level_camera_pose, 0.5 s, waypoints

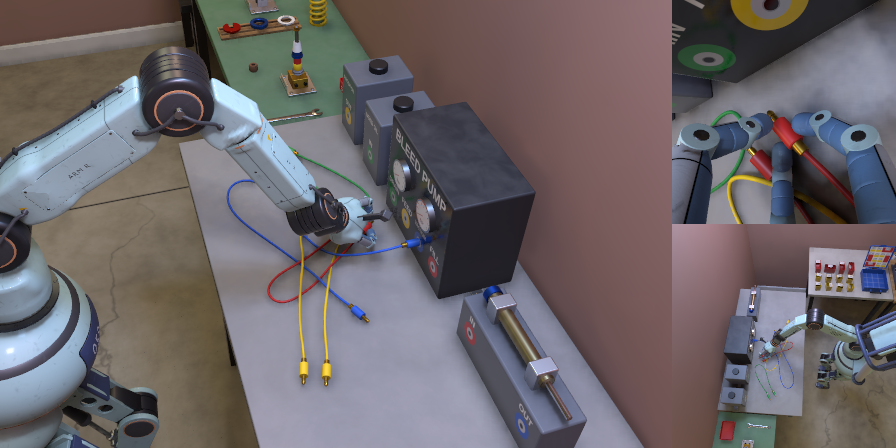R 75 1063 1084, 42 70 58, -40 71 -57, 20, tips 0 -19 146, 16 7 147, -16 7 147. Base. Camera 1931, 1 70 72, 100 -1 0
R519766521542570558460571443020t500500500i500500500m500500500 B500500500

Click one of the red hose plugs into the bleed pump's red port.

R519766521541570558460571442000t500503500i483495493m517495492
